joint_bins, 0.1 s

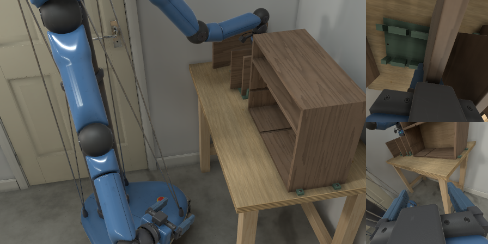R joints 42 31 29 59 -109 -125, 467 -317 138, 14 96 -26, 98 -17 -9, 94. L joints 53 29 67 0 -96 -17, 398 636 149, 0 0 -100, 59 -81 0, 19. Torso joints 795. Base. Camera 872 -965 1104, -38 68 -63, 89 46 -5

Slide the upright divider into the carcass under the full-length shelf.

128 128 127 128 128 128 255 128 128 134 128 122 128 0 128 128 128 128
